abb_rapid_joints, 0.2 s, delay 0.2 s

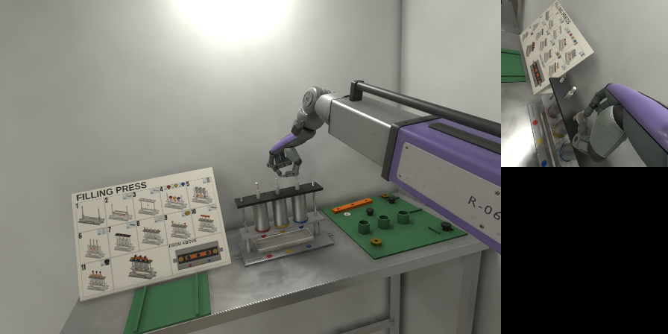R joints -8 103 153 22 -74 -32, 729 177 1095, -4 4 -100, 76 64 -1, 0, tips 18 34 104, 19 62 105, 7 33 73, -8 29 67, -17 31 59. Torso joints 650. Base. Camera 8 356 1366, 95 -12 -29, -16 -98 -14
MoveAbsJ [-7.9,103.3,153.5,22.0,-73.5,-31.7], vmax, fine, tool0;
g_MoveTo 0.0;
Set_thumb [18.0,33.5,104.1];
Set_index [18.6,61.6,104.7];
Set_middle [6.6,32.8,73.5];
Set_ring [-7.8,29.3,66.6];
Set_little [-16.9,30.9,58.9];
Set_torso [650.1];
Set_base [0.0,0.0,0.0];

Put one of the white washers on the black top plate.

MoveAbsJ [-14.7,102.3,208.6,25.7,-74.9,-36.4], vmax, fine, tool0;
Set_thumb [17.8,36.4,102.0];
Set_index [19.4,56.7,102.3];
Set_middle [6.5,32.8,73.8];
Set_ring [-8.1,29.4,64.9];
Set_little [-16.2,30.9,60.1];
Set_base [0.0,-0.1,0.0];
